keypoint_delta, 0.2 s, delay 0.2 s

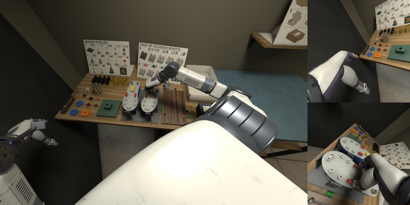R -18 527 456, -3 100 2, -99 -3 13, 25, tips 15 17 125, 15 73 125, 6 43 74, -10 40 66, -21 39 60. L -437 418 148, -5 98 20, 69 18 -70, 96, tips 15 12 123, 21 -106 124, 4 -106 125, -13 -107 122, -28 -104 102. Base. Head -40 54. Camera 672, 0 81 59, 100 0 0

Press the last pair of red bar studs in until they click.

R496526502509497494518503492t501504500i500504501m500500500r500500500l500500500 L499501504500500499500501499 B500500500
